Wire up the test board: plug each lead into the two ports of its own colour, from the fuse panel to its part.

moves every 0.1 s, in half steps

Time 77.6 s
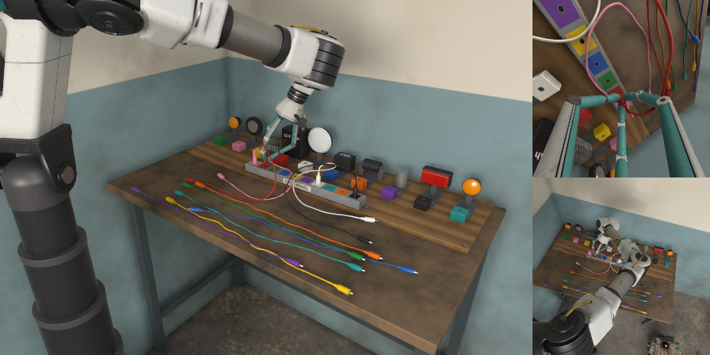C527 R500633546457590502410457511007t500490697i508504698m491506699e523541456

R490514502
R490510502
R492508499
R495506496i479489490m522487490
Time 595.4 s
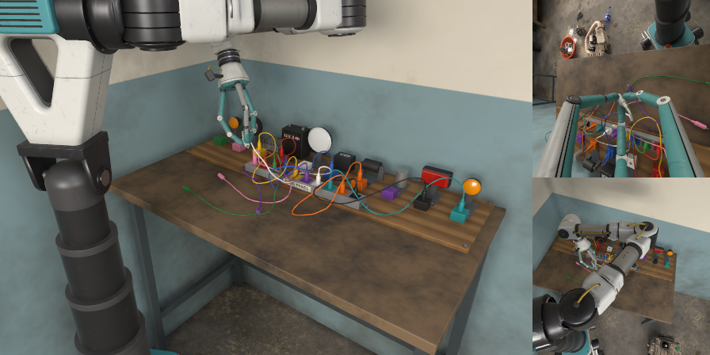C527 R486602503518586453468550580008t500489698i508504698m491506698e538519476

Ri477489489
hold
hold
hold
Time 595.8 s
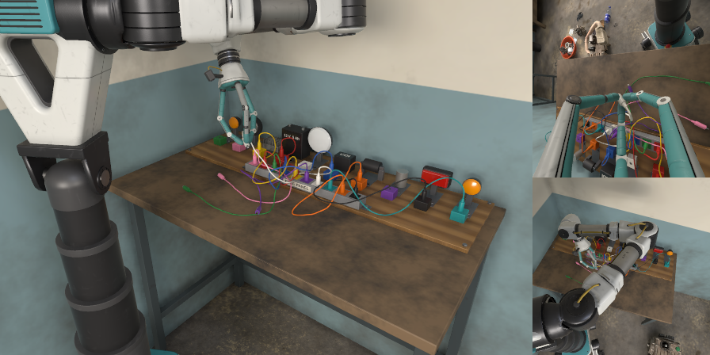C527 R486602503518586453468550580008t500489698i508505698m491506698e538519476

hold
hold
hold
hold
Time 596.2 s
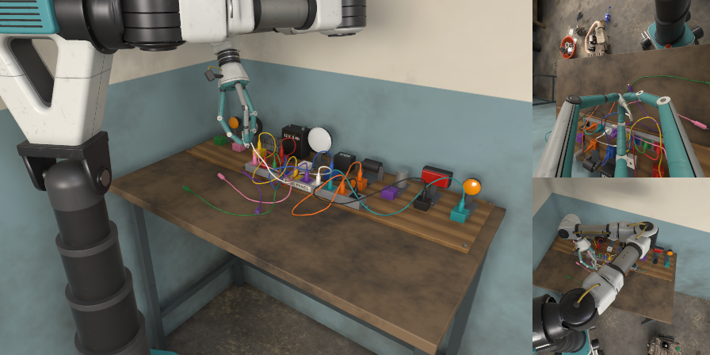C527 R486602503518586453468550580008t500489698i508505698m491506698e538519476

hold
hold
R514506497509498504500
R535512500516496509500t500519492i472486486m530484484
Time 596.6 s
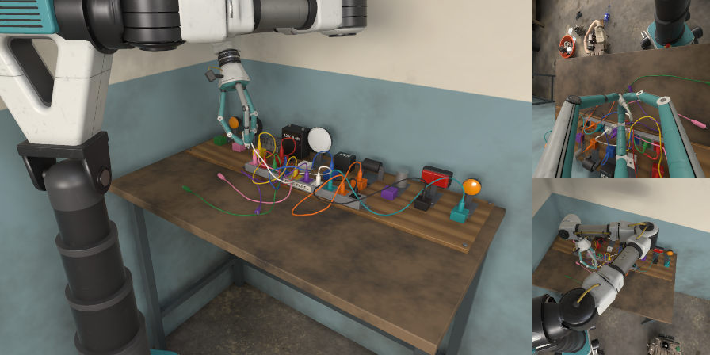C527 R486602504518587454468550581008t500489698i508505698m491506698e538519476

R565500506528492516500t500520492i471485485m531483483
R590480515535490520500
R610460528541488522500i470485485
R620448541542488523500
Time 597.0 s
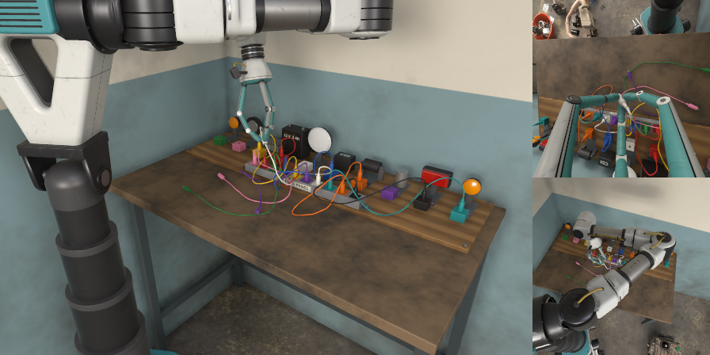C527 R500600508510596472459529586007t500490697i508505698m491506698e546518458

R621450557542488523500
R618456570542488523500
R610472584544488523500
R602486592544488523500
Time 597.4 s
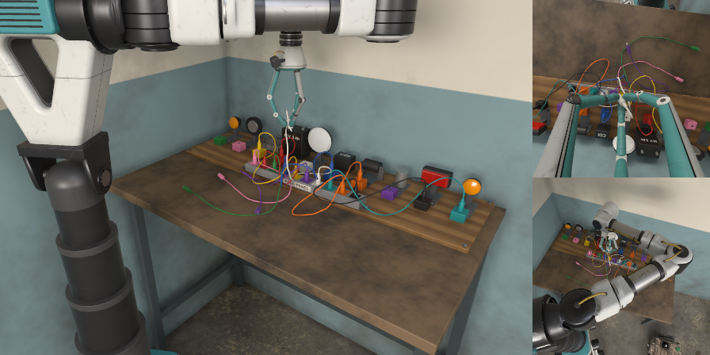C527 R518595521497600495451503587007t500490697i508505698m491506698e550516439

R588506599545488522500
R575524600545488522500
R558542597547488522500
R544558589546488524500
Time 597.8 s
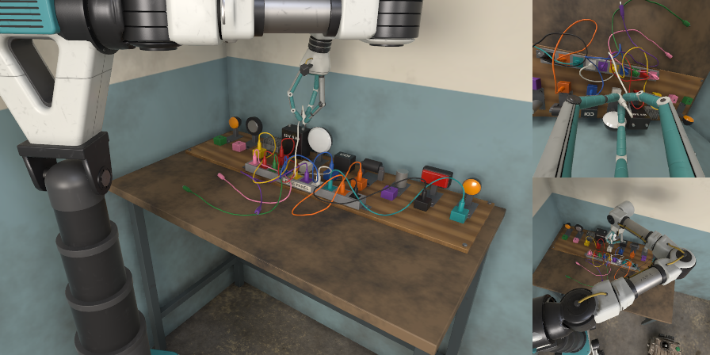C527 R528598536485598515447480582007t500490697i508505698m491506698e551517434

R530570576546488524500
R521580563544488523500
R514584549538490518500t500522491i471483484m529482485
R506584535529494513500e499514517
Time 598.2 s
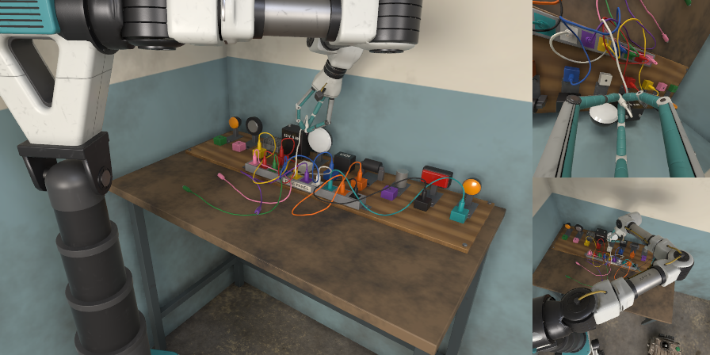C527 R531611549470588536446453570007t500490697i508504698m491506698e550519434

R502576520
R500564511
R498540504
R496522498
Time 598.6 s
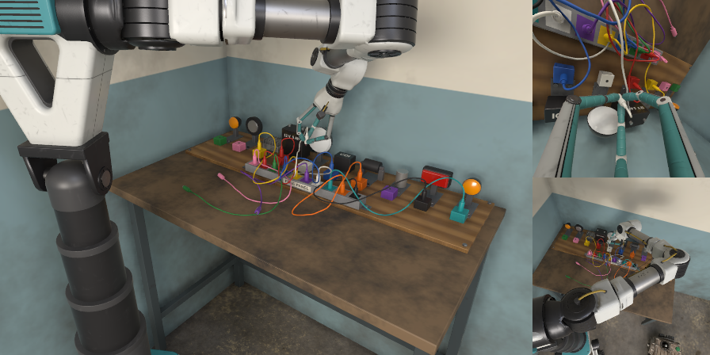C527 R532621552468585541447448567007t500490697i508504698m491505698e550521437

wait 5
R496496498
hold
hold
R496516494498500499500
